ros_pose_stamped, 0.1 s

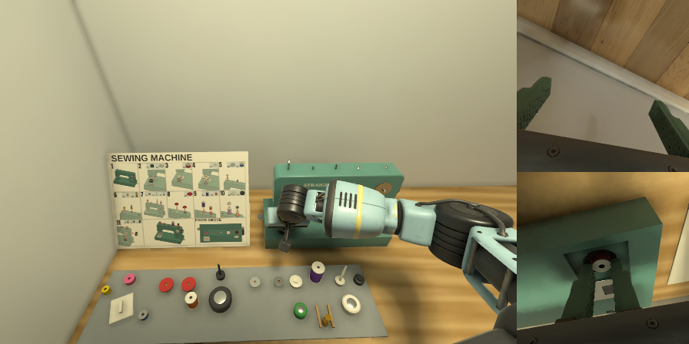R 577 -220 831, 40 -10 -91, 23 97 0, 19. L 46 355 372, 3 12 -99, -100 1 -3, 110. Base. Head -15 38. Camera 157 -23 1398, 76 -21 -61, -26 -96 0
right_pose: {position: {x: 0.5769, y: -0.2205, z: 0.8306}, orientation: {x: 0.115, y: 0.971, z: -0.026, w: 0.209}}
right_gripper: {position: 0.0191}
left_pose: {position: {x: 0.0457, y: 0.3552, z: 0.3721}, orientation: {x: -0.704, y: 0.708, z: 0.031, w: 0.051}}
left_gripper: {position: 0.1100}
base: {forward: 0.0000, left: 0.0000, turn_left: 0.000}
head: {pan: -0.267, tilt: 0.656}

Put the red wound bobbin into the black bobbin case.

right_pose: {position: {x: 0.5767, y: -0.2206, z: 0.8294}, orientation: {x: 0.115, y: 0.971, z: -0.026, w: 0.208}}
right_gripper: {position: 0.0291}
left_pose: {position: {x: 0.0458, y: 0.3551, z: 0.3720}, orientation: {x: -0.704, y: 0.708, z: 0.031, w: 0.051}}
base: {forward: -0.0002, left: -0.0001, turn_left: 0.000}
